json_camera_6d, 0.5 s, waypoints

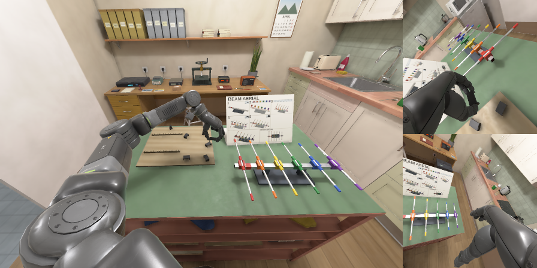R 375 -83 158, 2 79 61, 62 -49 62, 96, tips 15 -12 123, 21 106 124, 4 106 125, -13 107 122, -28 104 102. L 58 22 673, 2 79 61, -99 -9 15, 30, tips 15 -26 124, 24 -71 125, 6 -71 125, -10 -42 57, -21 -40 52. Base. Head 38 36. Camera 556, -2 -79 -61
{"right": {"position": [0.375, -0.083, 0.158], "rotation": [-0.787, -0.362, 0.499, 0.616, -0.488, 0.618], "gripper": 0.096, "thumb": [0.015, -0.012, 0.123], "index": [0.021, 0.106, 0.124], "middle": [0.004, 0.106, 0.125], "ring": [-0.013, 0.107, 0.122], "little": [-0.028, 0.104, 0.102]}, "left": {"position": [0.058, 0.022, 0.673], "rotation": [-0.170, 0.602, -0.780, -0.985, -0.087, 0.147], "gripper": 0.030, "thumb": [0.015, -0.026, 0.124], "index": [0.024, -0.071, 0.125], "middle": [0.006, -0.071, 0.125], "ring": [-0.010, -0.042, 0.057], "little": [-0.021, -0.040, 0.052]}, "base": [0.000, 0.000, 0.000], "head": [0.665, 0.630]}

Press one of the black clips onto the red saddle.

{"right": {"position": [0.375, -0.083, 0.159], "rotation": [-0.787, -0.363, 0.498, 0.616, -0.488, 0.618], "gripper": 0.096, "thumb": [0.015, -0.012, 0.123], "index": [0.021, 0.106, 0.124], "middle": [0.004, 0.106, 0.125], "ring": [-0.013, 0.107, 0.122], "little": [-0.028, 0.104, 0.102]}, "left": {"position": [0.141, 0.064, 0.593], "rotation": [-0.057, 0.609, -0.791, -0.998, -0.022, 0.055], "gripper": 0.016, "thumb": [0.017, -0.042, 0.120], "index": [0.023, -0.062, 0.123], "middle": [0.006, -0.063, 0.123], "ring": [-0.010, -0.042, 0.057], "little": [-0.021, -0.040, 0.052]}, "base": [0.000, 0.000, 0.000], "head": [0.665, 0.629]}
